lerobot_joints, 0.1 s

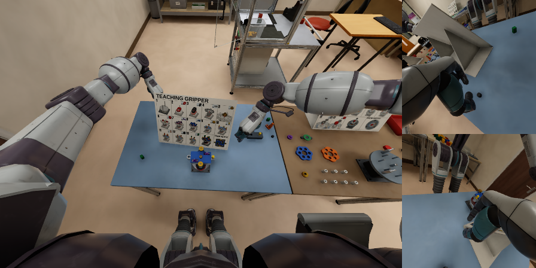R joints 92 60 -115 110 123 -59 -96, 432 -221 131, -5 5 -100, -59 81 7, 13, tips 21 35 154, 23 82 155, 9 54 93. L joints 69 28 -67 43 98 -98 -122, 728 277 72, 0 -1 -100, 68 73 -1, 13, tips 24 -35 133, 26 -82 135, 9 -54 93. Torso joints 564. Base. Head 0 60. Camera 100 0 748, 50 0 -87, 0 -100 0
{"right_j1.pos": 91.7, "right_j2.pos": 59.7, "right_j3.pos": -115.1, "right_j4.pos": 109.6, "right_j5.pos": 123.1, "right_j6.pos": -59.0, "right_j7.pos": -95.9, "right_grip.pos": 11, "right_thumb_x.pos": 21.2, "right_thumb_y.pos": 34.8, "right_thumb_z.pos": 153.5, "right_index_x.pos": 22.8, "right_index_y.pos": 81.6, "right_index_z.pos": 155.3, "right_middle_x.pos": 8.7, "right_middle_y.pos": 54.1, "right_middle_z.pos": 92.8, "left_j1.pos": 69.1, "left_j2.pos": 28.3, "left_j3.pos": -66.5, "left_j4.pos": 43.5, "left_j5.pos": 98.3, "left_j6.pos": -97.7, "left_j7.pos": -121.8, "left_grip.pos": 11, "left_thumb_x.pos": 24.0, "left_thumb_y.pos": -34.7, "left_thumb_z.pos": 133.0, "left_index_x.pos": 25.9, "left_index_y.pos": -81.8, "left_index_z.pos": 134.9, "left_middle_x.pos": 8.8, "left_middle_y.pos": -54.2, "left_middle_z.pos": 93.3, "t1.pos": 564.5, "forward.pos": 0.0, "left.pos": 0.0, "turn_left.pos": 0.0, "pan.pos": 0.0, "tilt.pos": 60.2}

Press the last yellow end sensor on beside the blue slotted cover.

{"right_j1.pos": 90.6, "right_j2.pos": 62.7, "right_j3.pos": -114.5, "right_j4.pos": 105.0, "right_j5.pos": 125.1, "right_j6.pos": -57.7, "right_j7.pos": -96.4, "right_grip.pos": 11, "right_thumb_x.pos": 21.1, "right_thumb_y.pos": 34.9, "right_thumb_z.pos": 153.5, "right_index_x.pos": 22.7, "right_index_y.pos": 82.0, "right_index_z.pos": 155.2, "right_middle_x.pos": 8.7, "right_middle_y.pos": 54.2, "right_middle_z.pos": 93.3, "left_j1.pos": 69.2, "left_j2.pos": 28.3, "left_j3.pos": -66.5, "left_j4.pos": 43.5, "left_j5.pos": 98.3, "left_j6.pos": -97.7, "left_j7.pos": -121.7, "left_grip.pos": 11, "left_thumb_x.pos": 23.9, "left_thumb_y.pos": -34.0, "left_thumb_z.pos": 132.7, "left_index_x.pos": 25.9, "left_index_y.pos": -81.5, "left_index_z.pos": 134.7, "left_middle_x.pos": 8.8, "left_middle_y.pos": -54.9, "left_middle_z.pos": 92.8, "t1.pos": 564.0, "forward.pos": -0.1, "left.pos": -0.1, "turn_left.pos": 0.0, "pan.pos": -0.1, "tilt.pos": 60.2}
